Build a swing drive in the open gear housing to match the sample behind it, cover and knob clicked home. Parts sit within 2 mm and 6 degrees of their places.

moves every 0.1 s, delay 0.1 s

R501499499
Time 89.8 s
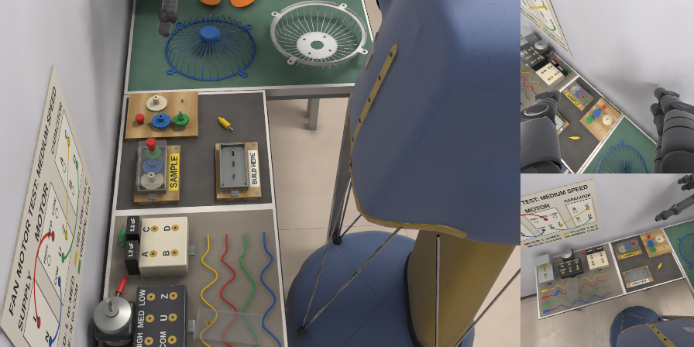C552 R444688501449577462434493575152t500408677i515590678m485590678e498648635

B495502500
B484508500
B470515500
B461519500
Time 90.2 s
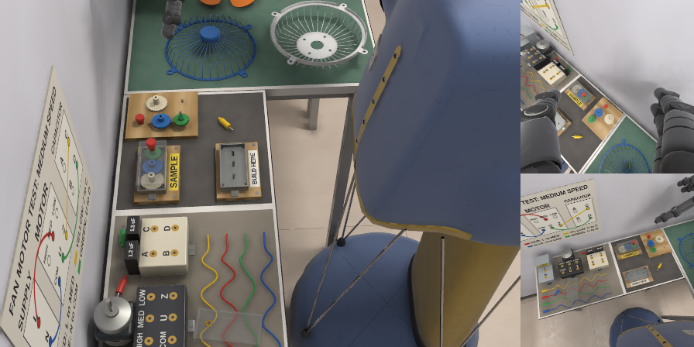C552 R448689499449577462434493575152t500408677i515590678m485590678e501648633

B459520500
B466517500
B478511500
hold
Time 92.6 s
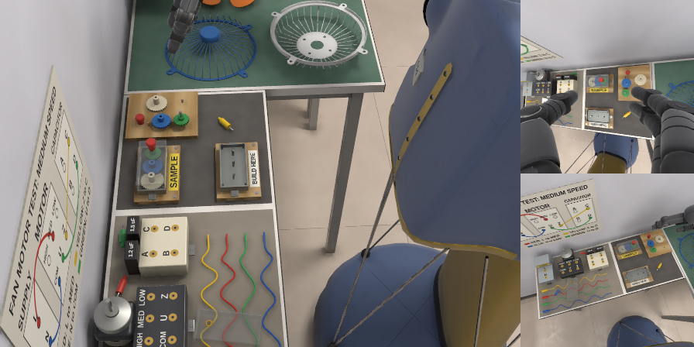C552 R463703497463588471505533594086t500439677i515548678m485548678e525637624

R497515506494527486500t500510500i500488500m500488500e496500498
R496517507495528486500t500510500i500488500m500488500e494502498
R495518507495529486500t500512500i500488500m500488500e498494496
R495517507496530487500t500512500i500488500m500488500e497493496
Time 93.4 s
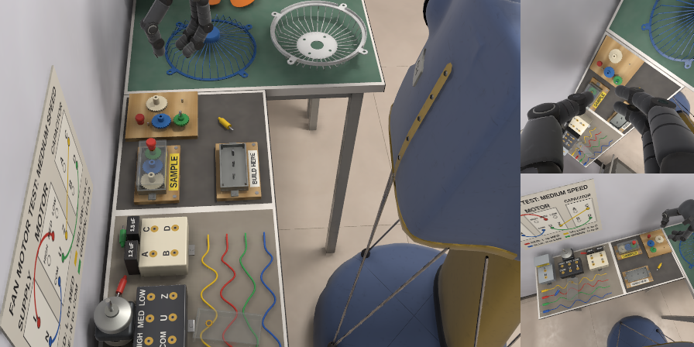C552 R459719504479596481584528547032t500468677i515522678m485522678e521632618

R493516507499530489500t500503499i500496499m500496499e490501492
R492516507500529490500t500511496i500489497m500489497e491493489
R493516506501529491500t500502500i500499500m500499500e491492489
R493514506501528492500t500511497i500494498m500494498e489499490
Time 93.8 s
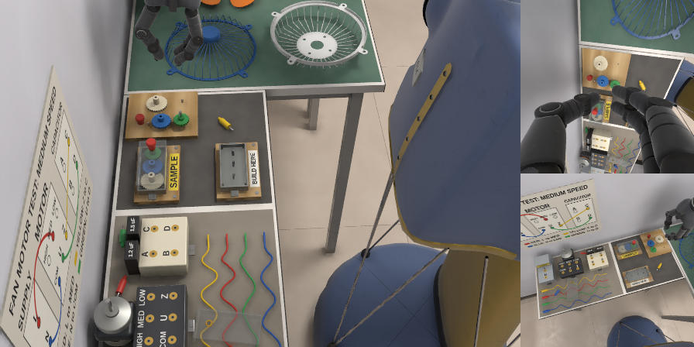C552 R455727508488598486599513504013t500479675i515515677m485515677e517629614

R493515506501527492500t500499502i500505502m500505502e488506493
R493514506502525493500e489502491
R493513505502524493500i500505501m500505501e491492487
R493511504502522494500t500499501i500502500m500502500e492492488
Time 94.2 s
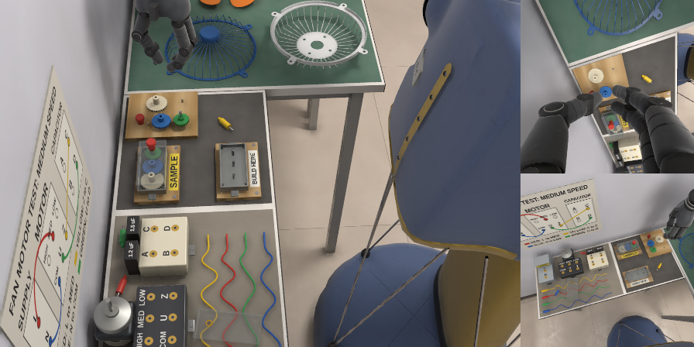C552 R452734511496599491594501466016t500480676i515518678m485518678e512628609

R494510504503520495500
R495510504503518496500
R494508504503517497500
R496507502502514497500
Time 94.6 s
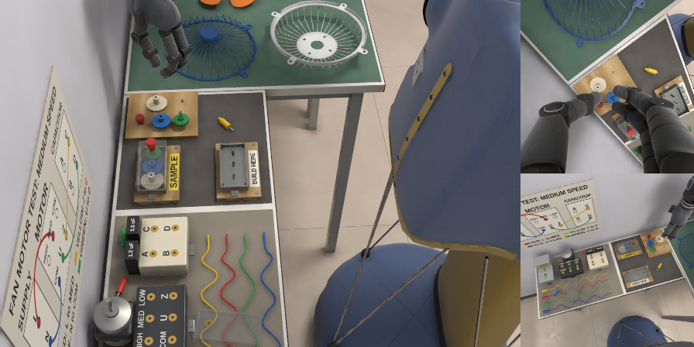C552 R449738513501600494580496440017t500479677i515519678m485519678e508627605

R497505501502511498500
R499502500502506499500
hold
R501499499500500500500
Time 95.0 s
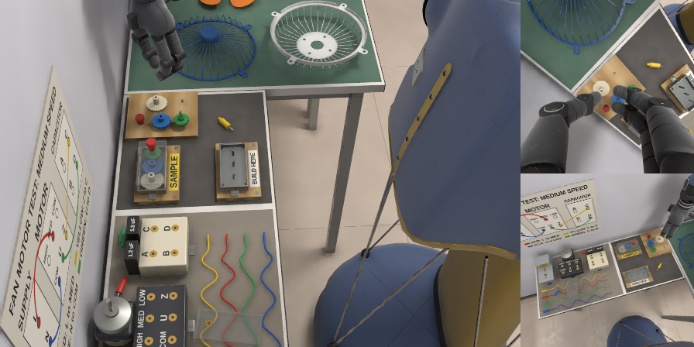C552 R448741514504600497571495429017t500479677i515519678m485519678e505628603

hold
hold
hold
R501498499
R502497498
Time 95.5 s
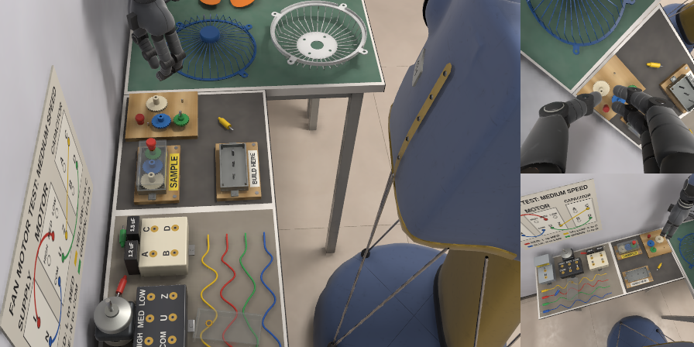C552 R447741514504600496571495429017t500479677i515519678m485519678e505628603

hold
hold
hold
R497505499
R494512499e494507497
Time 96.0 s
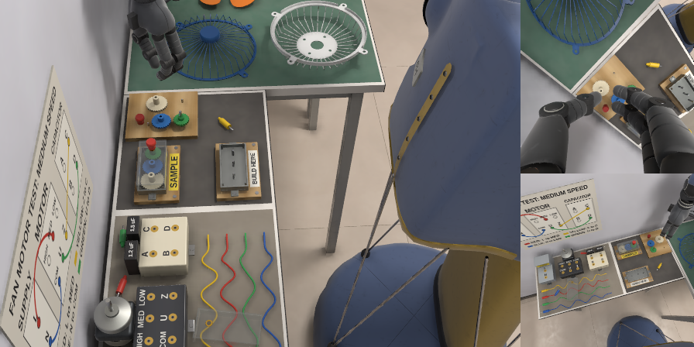C552 R448740514504600496571495429017t500479677i515519678m485519678e505628603

R492523499e491512497
R492530499e489517498
R495534499e488521499
R499533499e490521501
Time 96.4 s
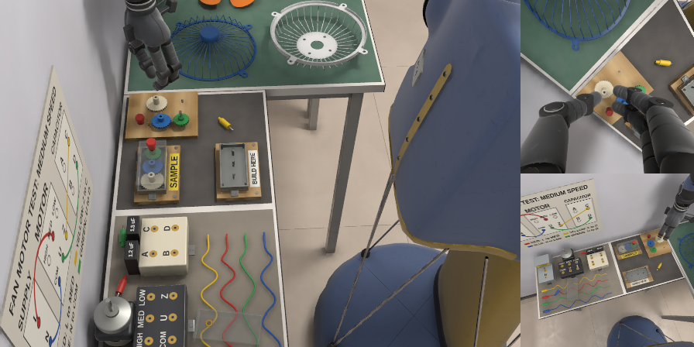C552 R444750513504600496571495429017t500479677i515519678m485519678e501633601

R501526499e493517501
R502517499e496512501
R502508499
hold
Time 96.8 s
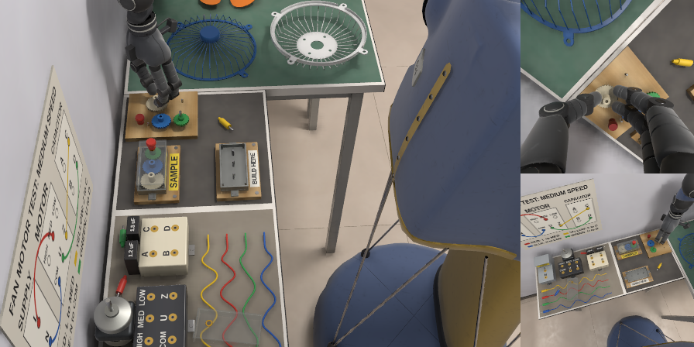C552 R444762514504600497571495429017t500479677i515519678m485519678e498639600

hold
hold
Rt500506500i500495500m500495500
hold
Rt500506500i500495500m500495500
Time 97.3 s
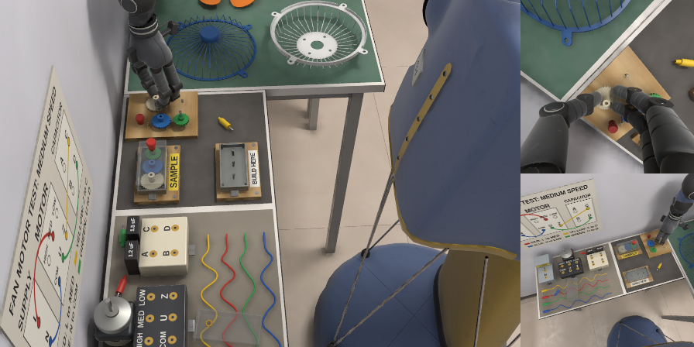C552 R444763514504600496571495429015t500481677i515518678m485518678e498639601

Rt500506500i500495500m500495500
Rt500501500i500495500m500500499
Ri500495500m500500499
Rt500499499i500495500
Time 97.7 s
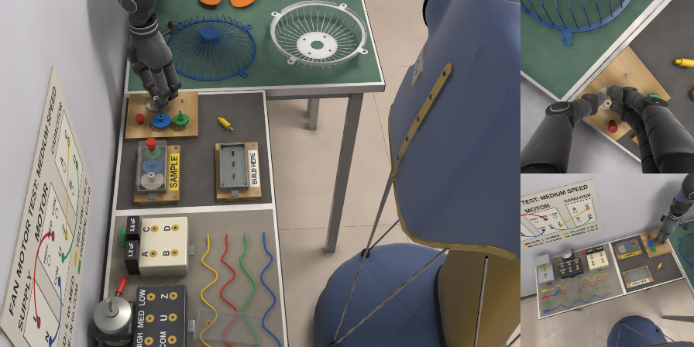C552 R444763514503600496571495429005t500486678i515512678m485515679e498639601

Rt500506498i500499499m500496499
Rt500507498i500500499m500495499
hold
R500495499m500494499
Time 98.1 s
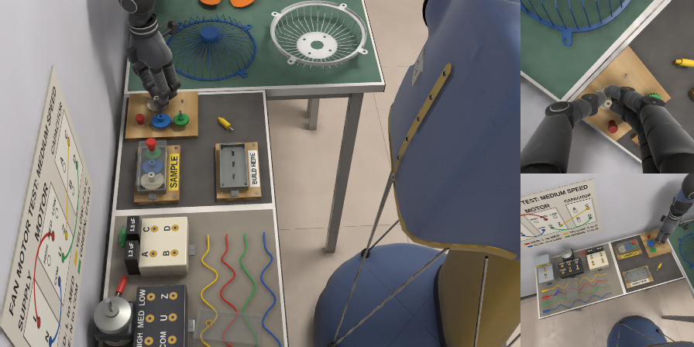C552 R444763514504600496571495429002t500488677i515508677m485516678e498639601

R500488499t500503499
R503480496m500494498
R508474491500498500500
R516473482500494500500
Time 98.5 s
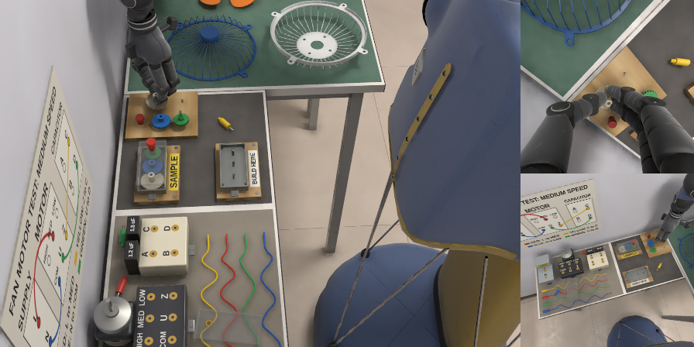C552 R444758513503600496571495429002t500488677i515509677m485516679e499637601

R525477469500491500500e497484486
R531484461501488500500e491485480
R534489458500485499500e488488477
R535493457500482499500e486491476
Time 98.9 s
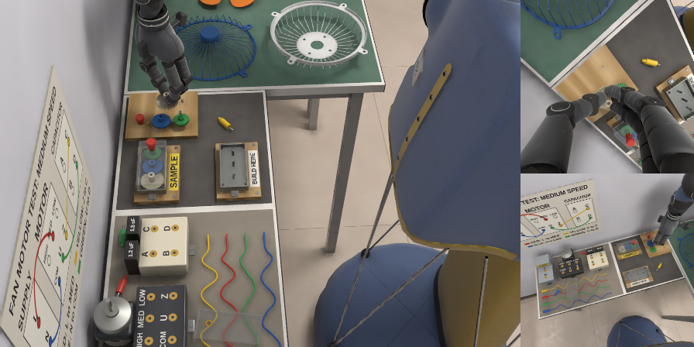C552 R453749502503600497579496439002t500488677i515509677m485515679e498630595

R535496458500481499500e485492474
R536498458500481499500e484493472
R535498457499482499500e484494470
R535501457499483499500e483496467
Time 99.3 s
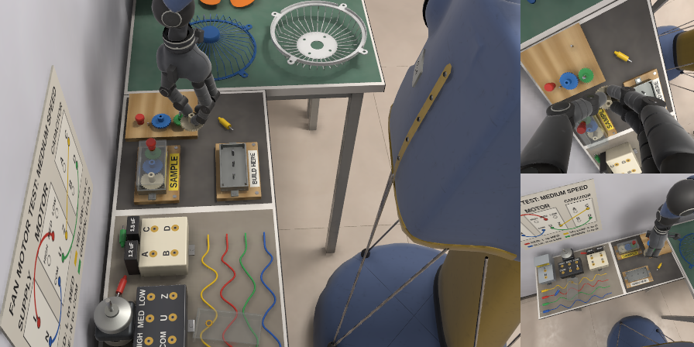C552 R468748484504600499592496462002t500488677i515509677m485515679e491625583

R535503458499484499500
R533506461499486499500
R529509465499490500500
R520512475500494500500
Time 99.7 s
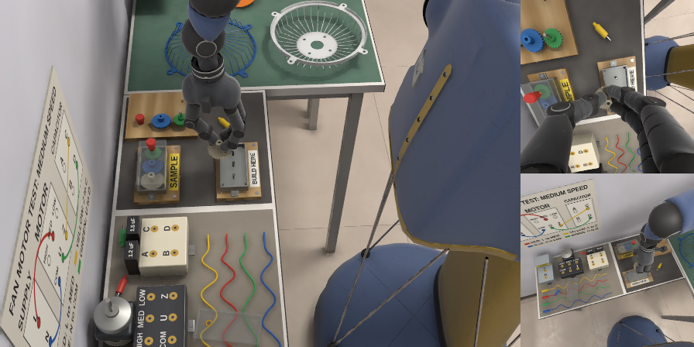C552 R482749466505600500599495485002t500488677i515509677m485515679e483623567

R512513486
R505511494499499499500e495508497
R502505498e499504502
Re500502503
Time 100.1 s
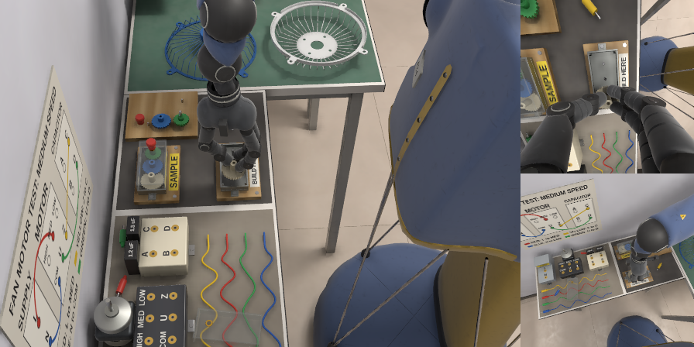C552 R488755459505600500599495491002t500488677i515509677m485515679e478626558

hold
hold
R501502499
R501505500
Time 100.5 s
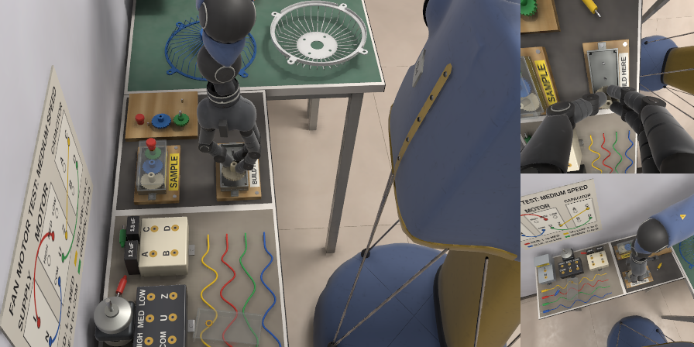C552 R488755459505600499599495491002t500488677i515509677m485515679e478626558

R501506500
R501505499
R501507499
R501509499
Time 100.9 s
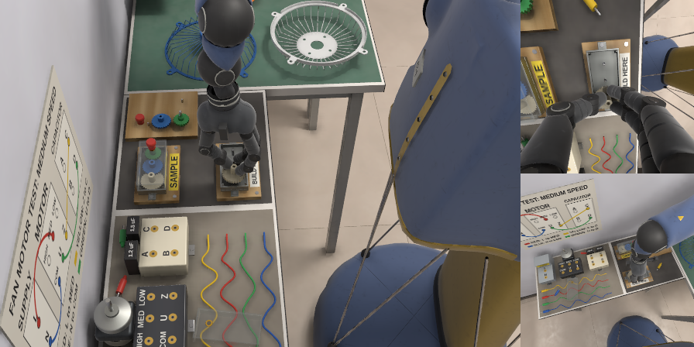C552 R488758459505600499599494491002t500488677i515509677m485515679e477628558

R501508499
R501504499
R501501499
hold
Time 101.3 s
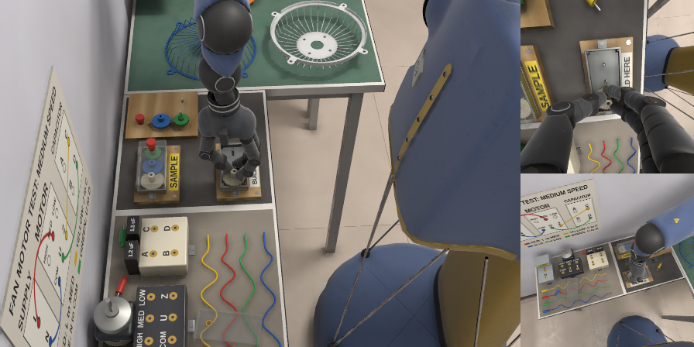C552 R488761459505600499599494491002t500488677i515509677m485515679e476631557

hold
Rt500502499m500497499
R501498499t500501500m500500501
Rt500499500i500502500m500502500
R501496499t500497500i500503500m500503500
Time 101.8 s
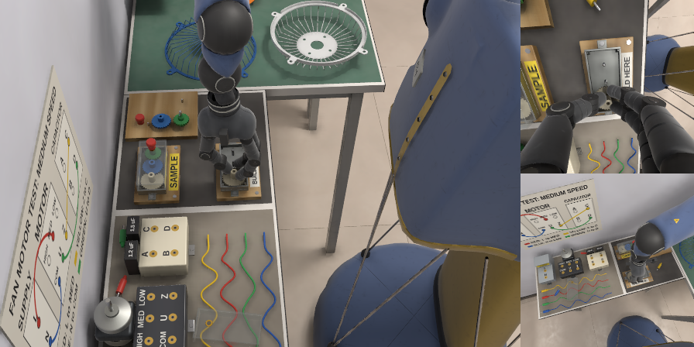C552 R488761459505600499599495491003t500487677i515509677m485516679e476631557

R501491499t500496499i500505500m500504499
R499484500500499500500t500493499i500508500m500506499
R492481507500495500500i500507501m500502500
R483480515500490500500i500505501
